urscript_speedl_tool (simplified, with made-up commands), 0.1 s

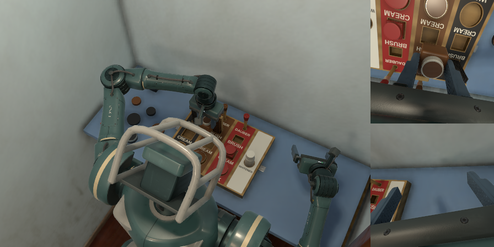R 349 1242 647, 5 54 84, 97 19 -18, 110. L -6 1200 762, 0 100 1, -85 -1 52, 41. Base. Camera 1369, -6 84 53, 100 7 0

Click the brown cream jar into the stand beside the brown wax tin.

right: speedl(in_tool([0.000, 0.000, 0.000, 0.00, 0.00, 0.00]), a=5)
right: rq_move(0)
left: speedl(in_tool([0.012, -0.014, 0.232, 0.00, 0.00, 0.00]), a=5)
left: rq_move(188)
set_base([0.000, 0.000, 0.00])
